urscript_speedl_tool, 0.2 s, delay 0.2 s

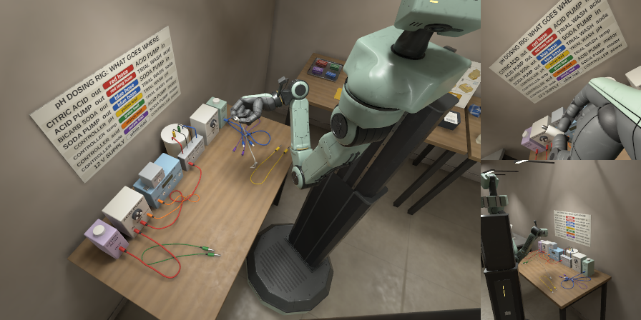R 9 663 706, -55 32 -77, -76 20 62, 0, tips 23 41 128, 25 66 131, 8 54 76, -13 52 67. Base. Camera 1976, 2 78 62, 100 -3 0

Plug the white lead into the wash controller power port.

speedl(in_tool([-0.130, -0.012, 0.201, -0.06, 0.01, 0.28]), a=5)
rq_move(254)
set_thumb([0.000, 0.000, 0.000])
set_index([-0.003, 0.010, 0.003])
set_middle([0.000, 0.000, 0.000])
set_ring([0.000, 0.000, 0.000])
set_base([0.000, 0.000, 0.00])
